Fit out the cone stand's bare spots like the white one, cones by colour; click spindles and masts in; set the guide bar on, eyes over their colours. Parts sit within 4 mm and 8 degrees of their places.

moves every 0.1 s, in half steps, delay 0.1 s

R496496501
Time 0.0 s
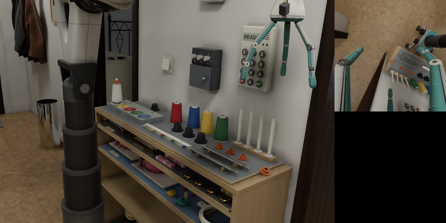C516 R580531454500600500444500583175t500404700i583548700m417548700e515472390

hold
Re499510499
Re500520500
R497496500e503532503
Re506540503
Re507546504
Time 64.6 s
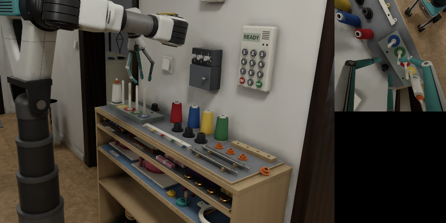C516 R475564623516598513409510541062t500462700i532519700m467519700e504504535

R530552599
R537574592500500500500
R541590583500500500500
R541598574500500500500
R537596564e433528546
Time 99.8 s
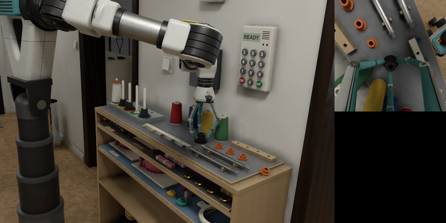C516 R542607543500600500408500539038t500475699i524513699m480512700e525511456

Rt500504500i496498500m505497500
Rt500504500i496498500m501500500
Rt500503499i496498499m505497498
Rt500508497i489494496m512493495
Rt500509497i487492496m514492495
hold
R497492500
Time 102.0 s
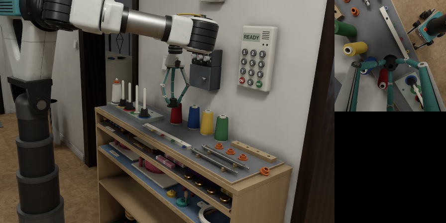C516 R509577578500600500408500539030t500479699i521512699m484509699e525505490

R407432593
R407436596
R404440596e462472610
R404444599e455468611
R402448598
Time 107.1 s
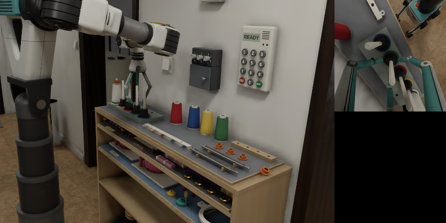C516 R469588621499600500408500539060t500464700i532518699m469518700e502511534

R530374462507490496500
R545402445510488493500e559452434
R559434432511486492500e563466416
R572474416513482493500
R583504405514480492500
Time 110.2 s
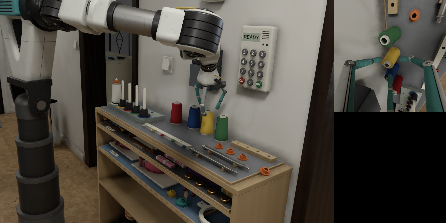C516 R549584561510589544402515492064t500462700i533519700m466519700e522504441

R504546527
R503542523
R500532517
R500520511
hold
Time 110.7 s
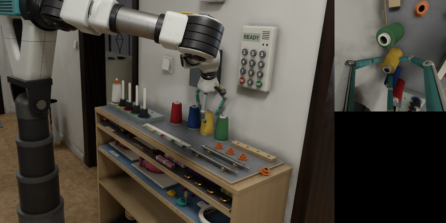C516 R550593566510589544402515492064t500462700i533519700m466519700e523507447

R499502501
hold
hold
hold
Rt500506500i496498500m505497500
hold
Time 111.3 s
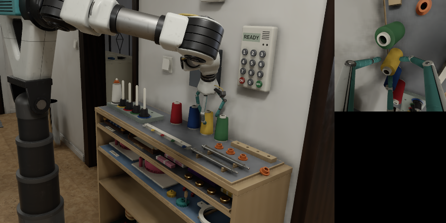C516 R550594567510589544402515492064t500462700i533519700m466519700e524507447

Rt500506500i496497500
Rt500506500i496497500m505497500
Rt500506500i496497500m505497500
Rt500506500i495498500m505497500
Rt500502499i498500499m502499499
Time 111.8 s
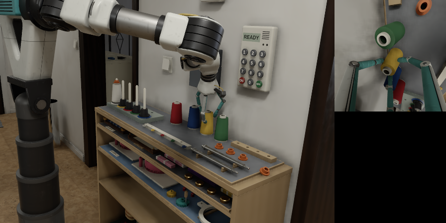C516 R550594567510589544402515492048t500472700i527516700m473516700e524507447

Rt500508497i491495497m510494497
Rt500514496i484490495m518489494
Rt500518495i479487494m523486493
hold
hold
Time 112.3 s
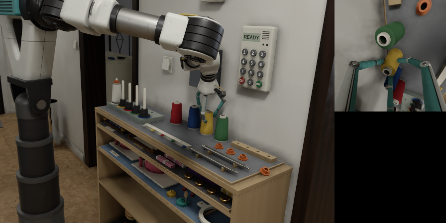C516 R550594566510589544402515492044t500474699i525514699m474515699e524507447

R496498501m522486493
Re497516500
Re493532496
Re489544494
Re486550491
Re483552491
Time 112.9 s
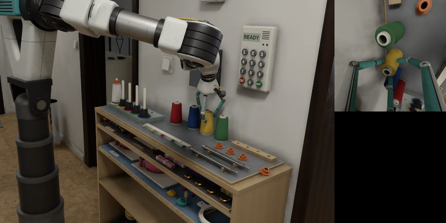C516 R550594567510589544402515492044t500474699i525514699m475515699e522513446

Re483554497
Re480556497
Re479558498
Re477560500
Rt500516496i480490494m521485493e476564504
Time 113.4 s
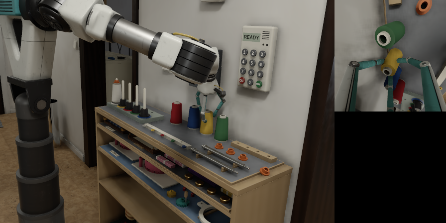C516 R550594567510589544402515492044t500474699i525514699m475515699e519522446

Re472568508
Re469570511
Re464574515
Re462576521
Re456580526
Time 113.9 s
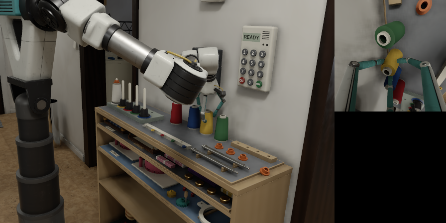C516 R550594567510589544402515492044t500474699i524515699m474515699e512539448

Re453580532
R497494500e457570533
R497486500e473544524
R489476497i482489494
R470466493
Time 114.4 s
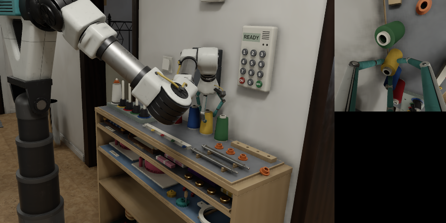C516 R550593567510589545401515492044t500474699i524515699m474515699e505551454

R444460488
R413460482499498499500
R389462480499496499500
R370466476500492500500e481506460
R363464477499492501500e479508464
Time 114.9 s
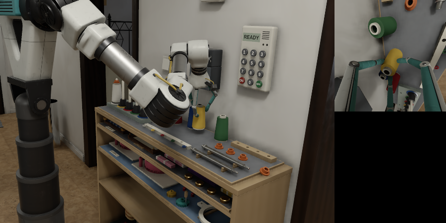C516 R536586564510589544402516491044t500474699i525515699m474515699e503551448

R360464477499490501500e481510471
R359460484499490501500e487508487
R360456497499490501500e491512508
R374452508499490501500e498514530
R402456517e502512542
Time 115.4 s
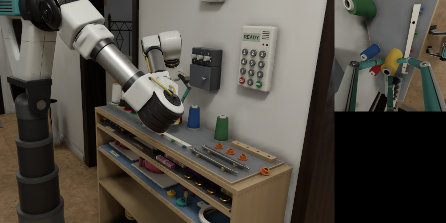C516 R507578560508589544403516484044t500474699i525515699m474515699e500554447

R429462522499494501500e504514547
R446466525500494500500e478540566
R450468526500494500500e429584599
R449464533500494500500e411594626
R437450553499494501500e461544627
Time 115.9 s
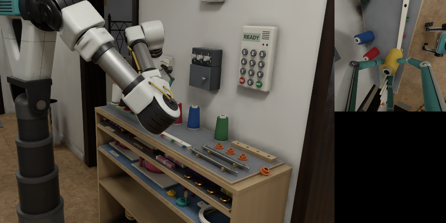C516 R494571565505589544403516480044t500474699i525515699m474515699e492565464

R432436574497492500500e531476618
R435424594497492500500e582422610
R442422604497490500500e593396607
R445424610499490501500e586382606
R446426614500490500500e575376603
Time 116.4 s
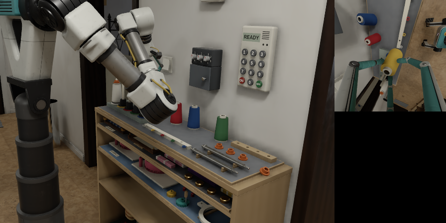C516 R481558581503590543405516474044t500474699i525515699m474515699e503553490

R446430617501490501500e562370598
R445434618501490501500e551366595
R442438618500490503500e538360594
R440444619500490503500e517372595
R439448621501490501500e489404600
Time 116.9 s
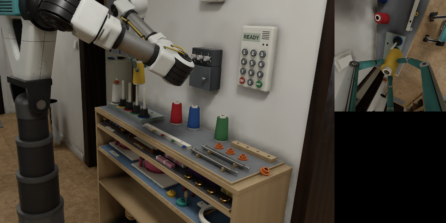C516 R470545605500591542407515468044t500474699i525515699m474515699e512525512

R435456622501490501500e465432604
R430462623500490500500e448452607
R430470623500490500500
R430482623500490500500
R433500615t499516496i483488495m522485492
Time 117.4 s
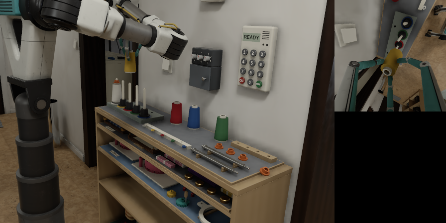C516 R457538630496591541409514461044t500474699i525515699m474515699e502513534

R442524598503494500500
R454542576
R470556546
R484556524
R493546507
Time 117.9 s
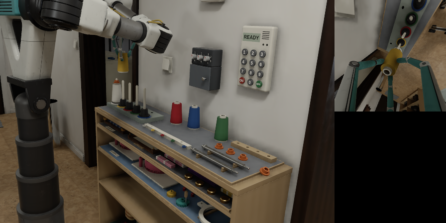C516 R447544647495591541410514458044t500473699i525514699m475515699e492514543

R496530501t499516496i482490495
hold
hold
hold
hold
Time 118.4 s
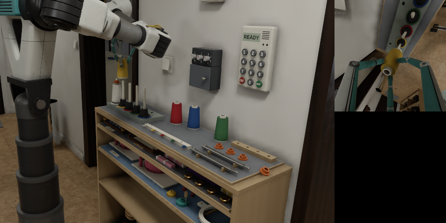C516 R447550648495591542410514458044t500473699i525514699m475515699e492517542

R497504503499500499500
R500512506496500499500
R500518506
R497524503
R497528500
R496534499
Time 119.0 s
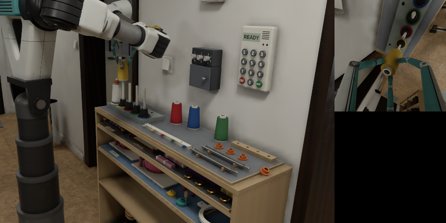C516 R447554649495591540410514458044t500473699i525514699m475515699e491518543

R497554500
R497576500
R497594500
R497602497t499516496i482491495m520484493
R496598499
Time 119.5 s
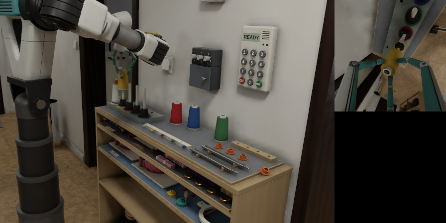C516 R447567649495591540410514458044t500473699i525514699m475515699e490523541

R496588499
R497572500
R499556499
R499540499
R499526499
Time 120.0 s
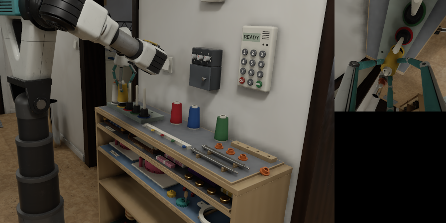C516 R447584649495591540410514458044t500473699i525515699m474515699e488532537

hold
hold
R497500500
hold
hold
